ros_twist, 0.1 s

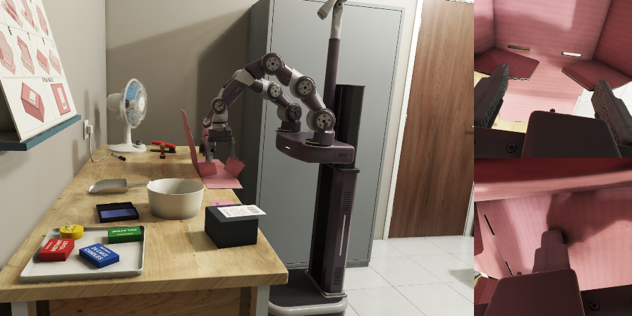R 500 3 876, 4 47 -88, 0 -88 -47, 0. L 469 115 954, -8 0 -100, -100 0 8, 94. Base. Camera 756 1655 1281, -22 -95 -20, -97 22 6

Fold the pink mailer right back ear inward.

right_twist: {linear: {x: 0.012, y: -0.119, z: 0.146}, angular: {x: 0.10, y: -0.07, z: 0.00}}
right_gripper: {position: 0.000}
left_twist: {linear: {x: 0.015, y: 0.004, z: -0.004}, angular: {x: 0.01, y: -0.07, z: 0.17}}
left_gripper: {position: 0.089}
cmd_vel: {linear: {x: 0.000, y: 0.000}, angular: {z: 0.00}}
